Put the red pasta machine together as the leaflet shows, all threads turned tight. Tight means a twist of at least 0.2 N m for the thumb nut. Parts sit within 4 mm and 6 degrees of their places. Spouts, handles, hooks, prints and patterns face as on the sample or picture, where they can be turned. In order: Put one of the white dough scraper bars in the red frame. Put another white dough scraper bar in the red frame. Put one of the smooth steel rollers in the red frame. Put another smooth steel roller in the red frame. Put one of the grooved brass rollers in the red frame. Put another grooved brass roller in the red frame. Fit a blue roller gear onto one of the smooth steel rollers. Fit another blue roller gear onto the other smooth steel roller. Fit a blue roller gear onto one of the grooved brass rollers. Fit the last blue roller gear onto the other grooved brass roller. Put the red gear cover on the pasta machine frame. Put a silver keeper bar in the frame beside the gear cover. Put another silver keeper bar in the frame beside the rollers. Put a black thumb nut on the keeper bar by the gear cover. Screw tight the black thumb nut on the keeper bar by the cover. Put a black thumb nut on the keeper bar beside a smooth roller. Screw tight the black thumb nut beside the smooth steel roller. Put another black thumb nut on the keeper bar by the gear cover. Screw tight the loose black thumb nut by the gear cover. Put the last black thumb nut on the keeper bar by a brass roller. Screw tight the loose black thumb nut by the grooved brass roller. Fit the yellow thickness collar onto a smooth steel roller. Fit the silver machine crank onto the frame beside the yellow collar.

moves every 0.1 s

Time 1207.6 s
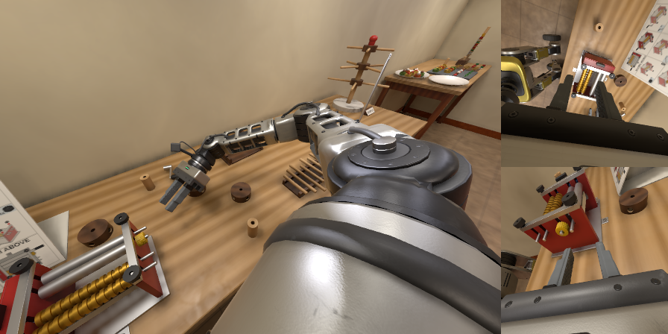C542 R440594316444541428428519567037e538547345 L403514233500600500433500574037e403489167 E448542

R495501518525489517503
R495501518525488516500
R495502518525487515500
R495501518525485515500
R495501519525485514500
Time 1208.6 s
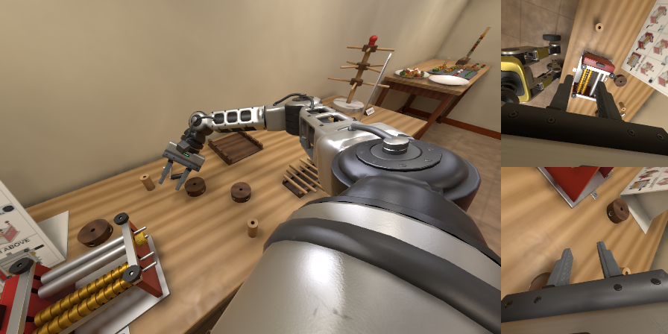C542 R435595336450571449421439493040e531543346 L403514233500600500433500574037e403489167 E448542

R495501519523480510500
R496501518523479509500
R496501519523478508500
R496501519522478508500
R495501519521477507500
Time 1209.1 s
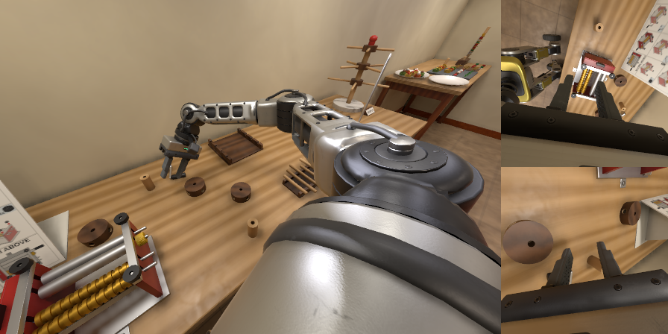C542 R433596346456581463445442440040e526541346 L403514233500600500433500574037e403489167 E448542

R495500519521476506500
R495500519521476505500
R496501518521476504500
R496501518521475503500
R497501519520474502500
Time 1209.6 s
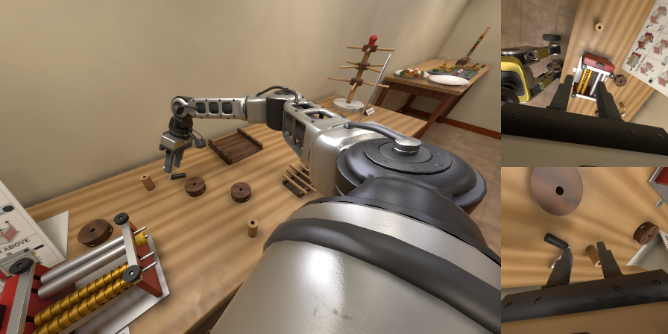C542 R430596356463590477486470406040e519539346 L403514233500600500433500574037e403489167 E448542

R496501518519474501503
R497501516518474501500
R497503514517475500500
R497509513513481499500
R496513511508488499500
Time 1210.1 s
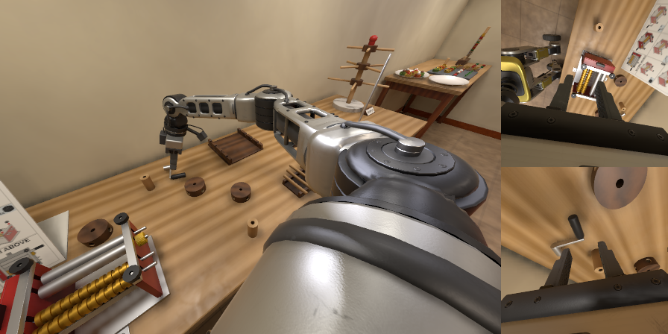C542 R429599364470595490527498404043e513538345 L403514233500600500433500574037e403489167 E448542

R497517507
R499518502501498500500
R500512500
R500504500
hold
hold
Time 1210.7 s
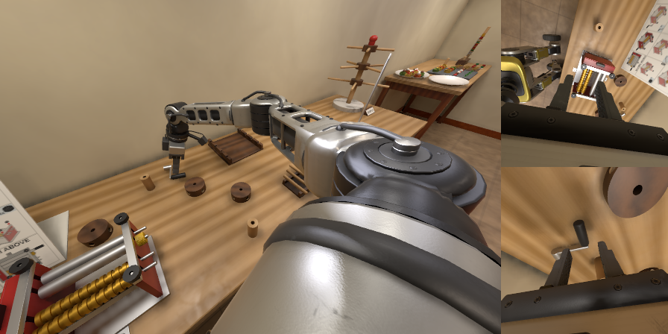C542 R428605365471595491530500405043e510541343 L403514233500600500433500574037e403489167 E448542

R499507500
R498515501
R498521500500499500500
R498521500
R497519499
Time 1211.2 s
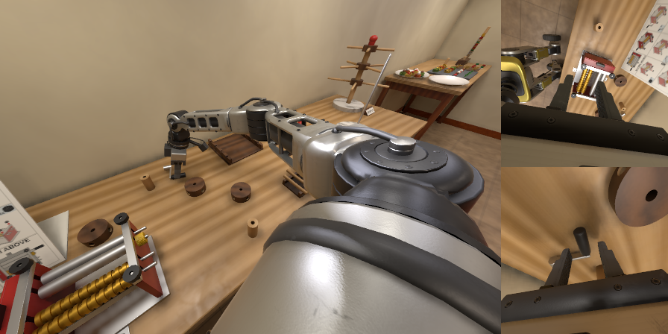C542 R427612366471595491531500405043e508545342 L403514233500600500433500574037e403489167 E448542

R498515500
R499508500
R500502500
R500500500
R500500500500500500460
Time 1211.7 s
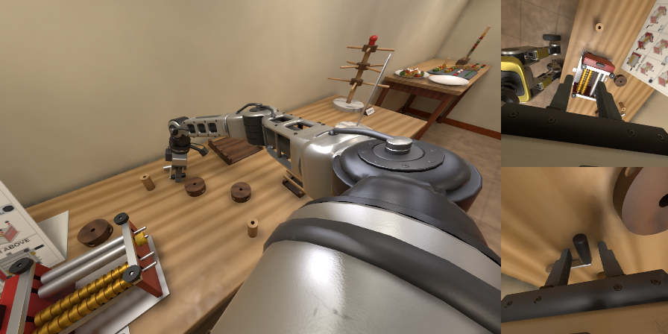C542 R427617365470595491531500405043e506547341 L403514233500600500433500574037e403489167 E448542

R500500500500500500460
R500500500500500500469
hold
R500496500
R500490500
R501482501
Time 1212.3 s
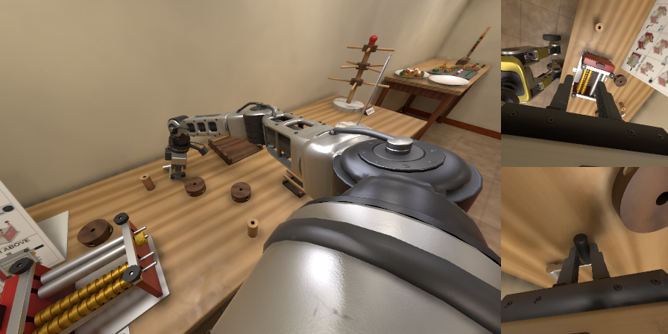C542 R427615365471595491531500405018e507546341 L403514233500600500433500574037e403488167 E448542

R502476501
R503470501
R504466501
R504469501
R503478501
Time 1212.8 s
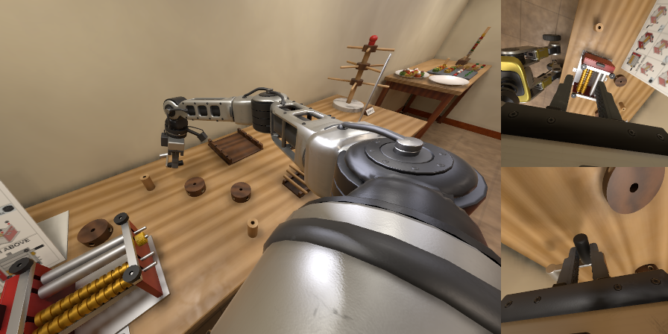C542 R428599366470595491531500405018e511539344 L403514233500600500433500574037e403489167 E448542

R502488500
hold
R500499500
hold
hold
R503499493500499500500e505496502
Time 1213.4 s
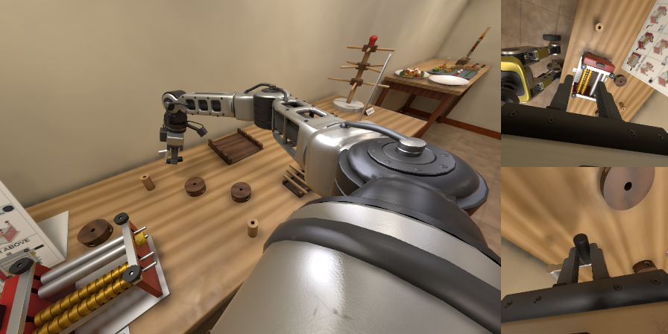C542 R429596366471595491531500405018e512538344 L403514233500600500433500574037e403489167 E448542

R507497483500498500500e513494504
R512495471500496500500
R517493461500494500500
R520492454500493500500
R521491450500493500500
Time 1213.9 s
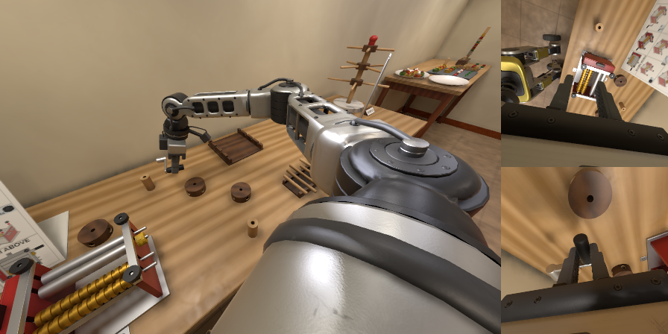C542 R436594349471595489538501408018e523535347 L403514233500600500433500574037e403489167 E448542

R522491447499493499500
R522491447499493499500
R522492447499492500500
R522492448500492500500
R522492448500493500500e506495500
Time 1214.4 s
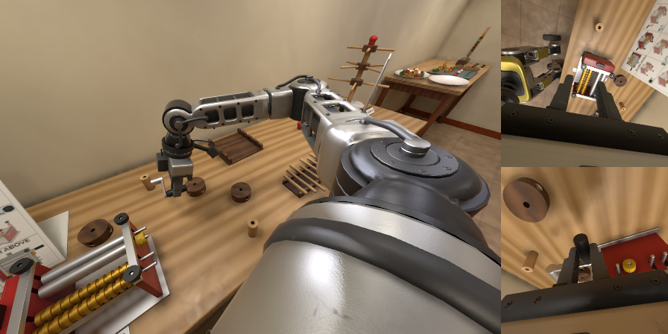C542 R448589321473595485551501414018e532534347 L403514233500600500433500574037e403489167 E448542

R521491449500493500500e502495500
R520494452499493500500e499497500
R517499458499493500500
R510510470
R503519483
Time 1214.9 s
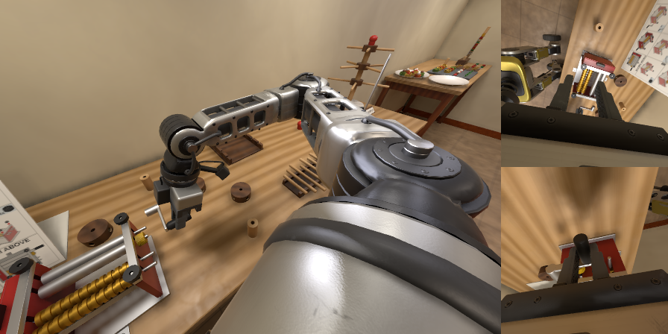C542 R457588298475595482560501420018e531533348 L403514233500600500433500574037e403489167 E448542

R500521492
R498517497500499500500
R499510499
R500503500500500500500
hold
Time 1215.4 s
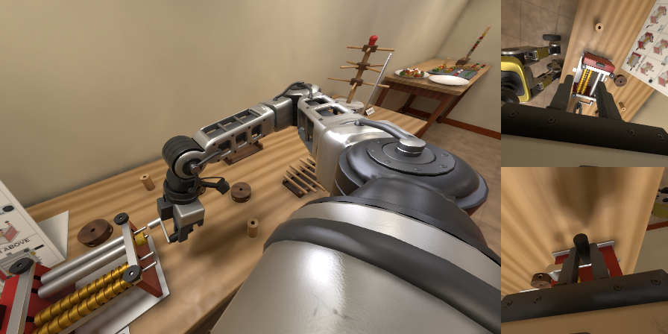C542 R457596296475595481561500420018e529537347 L403514233500600500433500574037e403489167 E448542

hold
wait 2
R499500499
R497499498
R496499497
R495499496
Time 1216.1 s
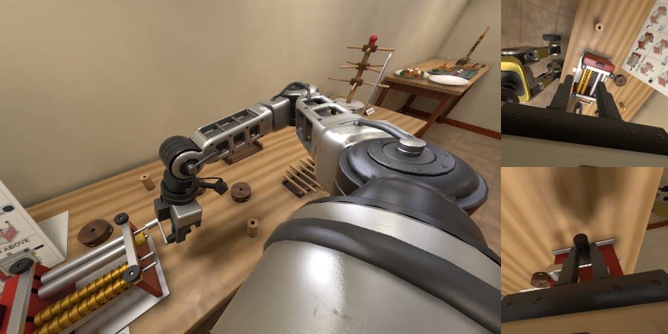C542 R456595295475595481560500420018e528537347 L403514233500600500433500574037e403489167 E448542

R495500496
R496500497
R496500497
R495500496
R495500496
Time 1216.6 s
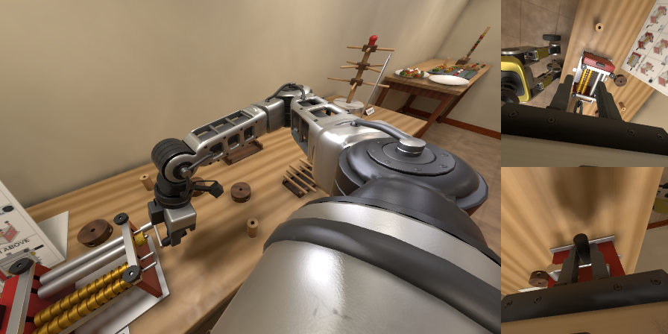C542 R453595293475595482560500420018e524537347 L403514233500600500433500574037e403489167 E448542

R495500496
R494500496
R494500495
R495500496
R496500497
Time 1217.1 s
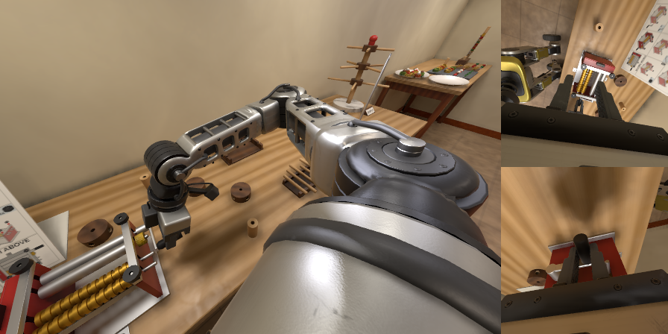C542 R451595292475595482560500420018e521538346 L403514233500600500433500574037e403489167 E448542

hold
hold
hold
R499500499499499501509
hold
R499504500
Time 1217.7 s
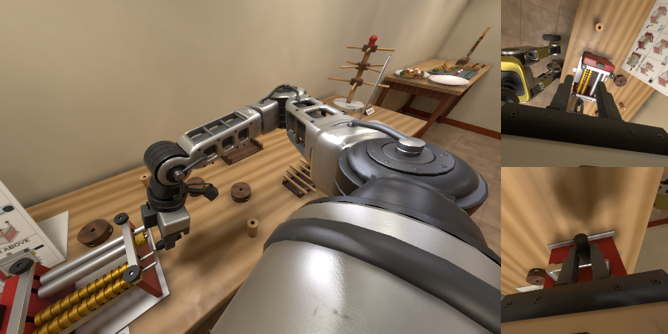C542 R451595291475595481560500420019e521538346 L403514233500600500433500574037e403489167 E448542

R499511500
R498517502
R497520504
R495521507
R493520509e498505499
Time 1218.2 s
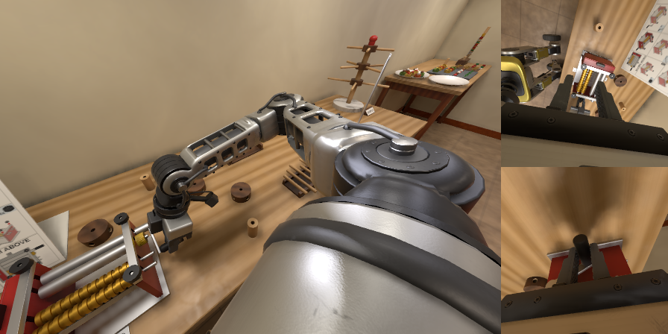C542 R449604293475595481561500421020e521542346 L403514233500600500433500574037e403489167 E448542

R491517512
R490515514
R489512515500501500500
R488509516
R488506516
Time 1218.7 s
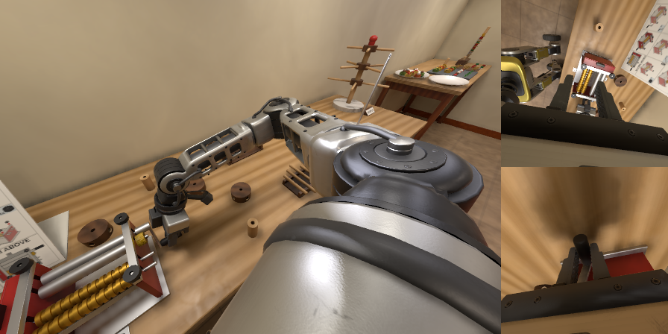C542 R443612301475595481560500420020e519544345 L403514233500600500433500574037e403489167 E448542

R489504515
R492502511500500500510
R496501505500500500508
hold
hold
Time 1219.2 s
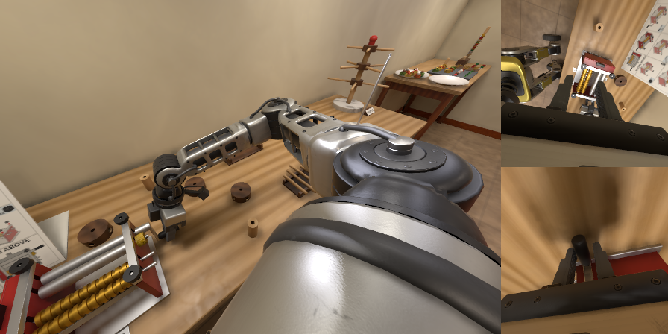C542 R440613305475595481560500420028e518544345 L403514233500600500433500574037e403489167 E448542

R502496500
R503490501
R504485503
R504485503
R503489503
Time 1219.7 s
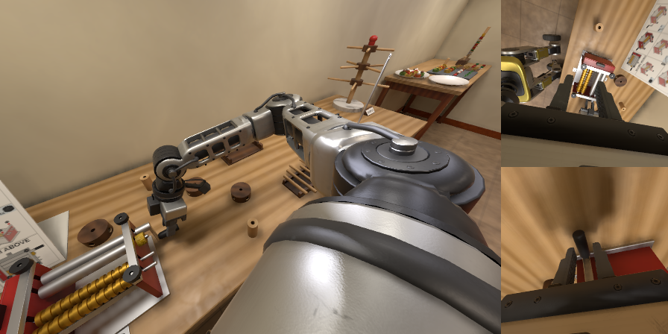C542 R442607306475595481560500420028e520542346 L403514233500600500433500574037e403489167 E448542

R501495501
hold
hold
R497493498500500500489
R494485495500500500480
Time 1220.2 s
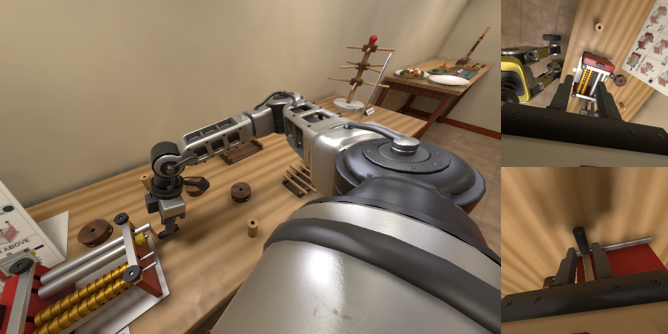C542 R441604305475595481560500420010e520541346 L403514233500600500433500574037e403489167 E448542

R493480494
R493480494500500500495
R495482496
R496487497
R496493497
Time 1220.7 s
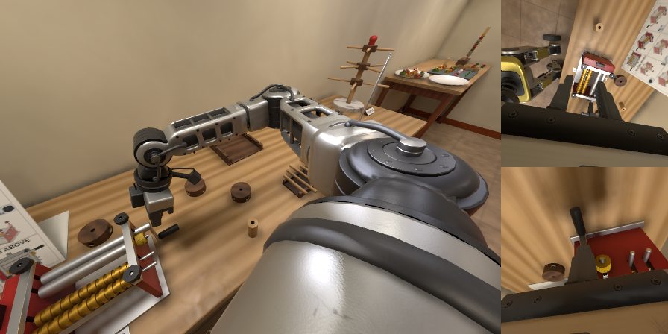C542 R438595303475595481560500420000e517538346 L403514233500600500433500574037e403489167 E448542

R495498497e493495499
R495500496e493495499
R494499496e492498498
R495500496e494502498
hold
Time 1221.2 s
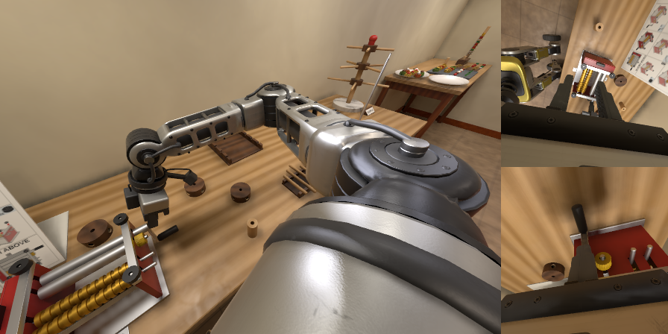C542 R437596302476595482560500420000e514536345 L403514233500600500433500574037e403489167 E448542

hold
hold
R501499501
R507497505499500501513
R512491508
R514481510500500501524
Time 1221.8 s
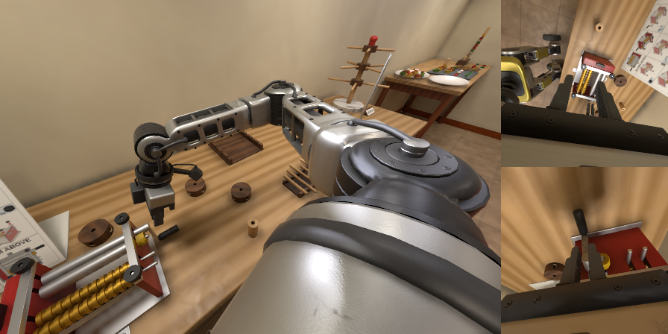C542 R441593305475595481560500420028e518536346 L403515233500600500433500574037e403489167 E448542

R515468513
R515457514500500500517
R515451515
R515450516500500499513
R514453516
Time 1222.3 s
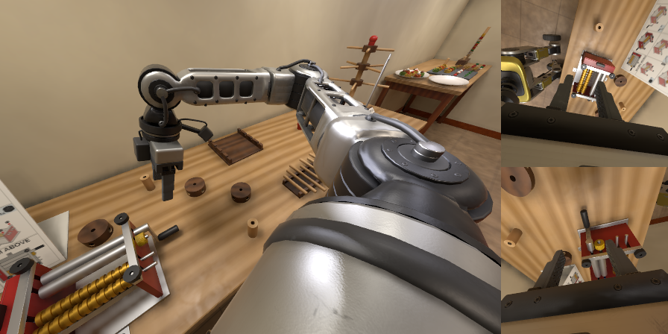C542 R449569313475595482560500420065e529527347 L403515233500600500433500574037e403489167 E448542

R512459514500500500504
R508470510e509486499
R505481506e504490499
R503491503
hold
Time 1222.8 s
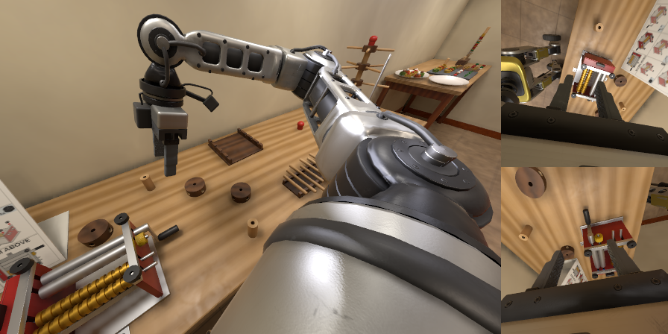C542 R452557317475595482560500420069e533522347 L403515233500600500433500574037e403489167 E448542

hold
hold
hold
hold
hold
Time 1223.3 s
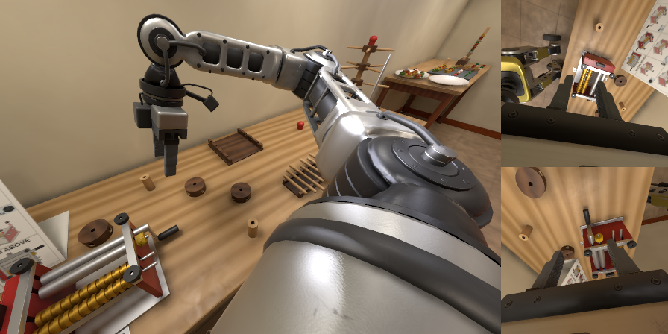C542 R452557317475595482560500420069e533522347 L403515233500600500433500574037e403489167 E448542

hold
hold
hold
hold
hold
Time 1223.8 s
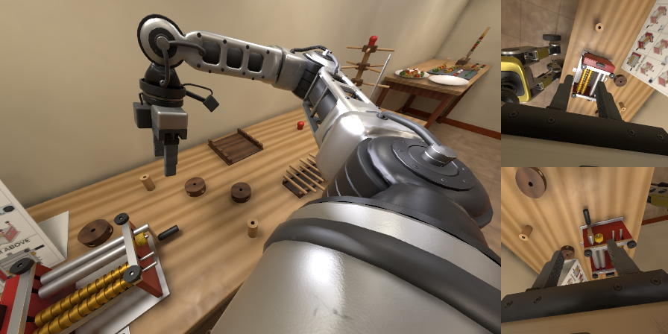C542 R452557317475595482560500420069e533522347 L403515233500600500433500574037e403489167 E448542

done
